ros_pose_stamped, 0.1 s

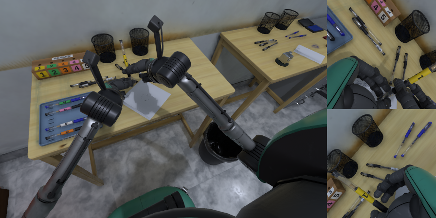R 540 -106 880, 52 71 -47, 57 -70 -43, 19, tips 15 30 124, 24 64 126, 6 64 125, -10 42 57, -22 41 52. L 517 -96 850, 47 -80 -38, -63 -60 50, 6, tips 15 -35 124, 24 -56 125, 6 -57 124, -10 -43 56, -22 -42 51. Base. Head -24 46. Camera 151 -33 1228, 49 -28 -83, -40 -91 8
right_pose: {position: {x: 0.5404, y: -0.1056, z: 0.8801}, orientation: {x: -0.838, y: -0.185, z: -0.385, w: 0.339}}
right_gripper: {position: 0.0190}
right_thumb: {thumb_x: 0.0150, thumb_y: 0.0298, thumb_z: 0.1243}
right_index: {index_x: 0.0238, index_y: 0.0638, index_z: 0.1256}
right_middle: {middle_x: 0.0059, middle_y: 0.0638, middle_z: 0.1253}
right_ring: {ring_x: -0.0098, ring_y: 0.0419, ring_z: 0.0573}
right_little: {little_x: -0.0221, little_y: 0.0411, little_z: 0.0516}
left_pose: {position: {x: 0.5165, y: -0.0960, z: 0.8498}, orientation: {x: 0.807, y: -0.196, z: 0.386, w: 0.402}}
left_gripper: {position: 0.0060}
left_thumb: {thumb_x: 0.0150, thumb_y: -0.0353, thumb_z: 0.1239}
left_index: {index_x: 0.0243, index_y: -0.0562, index_z: 0.1251}
left_middle: {middle_x: 0.0059, middle_y: -0.0565, middle_z: 0.1244}
left_ring: {ring_x: -0.0102, ring_y: -0.0428, ring_z: 0.0557}
left_little: {little_x: -0.0218, little_y: -0.0415, little_z: 0.0507}
base: {forward: 0.0000, left: 0.0000, turn_left: 0.000}
head: {pan: -0.418, tilt: 0.805}

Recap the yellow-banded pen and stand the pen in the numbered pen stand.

right_pose: {position: {x: 0.5401, y: -0.1065, z: 0.8811}, orientation: {x: -0.838, y: -0.187, z: -0.384, w: 0.340}}
right_gripper: {position: 0.0207}
right_thumb: {thumb_x: 0.0149, thumb_y: 0.0289, thumb_z: 0.1243}
right_index: {index_x: 0.0238, index_y: 0.0645, index_z: 0.1257}
right_middle: {middle_x: 0.0058, middle_y: 0.0643, middle_z: 0.1253}
right_ring: {ring_x: -0.0098, ring_y: 0.0409, ring_z: 0.0613}
right_little: {little_x: -0.0211, little_y: 0.0386, little_z: 0.0573}
left_pose: {position: {x: 0.5164, y: -0.0958, z: 0.8491}, orientation: {x: 0.807, y: -0.196, z: 0.386, w: 0.402}}
left_gripper: {position: 0.0000}
left_thumb: {thumb_x: 0.0149, thumb_y: -0.0432, thumb_z: 0.1219}
left_index: {index_x: 0.0232, index_y: -0.0529, index_z: 0.1239}
left_middle: {middle_x: 0.0057, middle_y: -0.0524, middle_z: 0.1227}
left_ring: {ring_x: -0.0106, ring_y: -0.0423, ring_z: 0.0560}
left_little: {little_x: -0.0213, little_y: -0.0410, little_z: 0.0516}
base: {forward: 0.0001, left: 0.0000, turn_left: 0.000}
head: {pan: -0.417, tilt: 0.803}
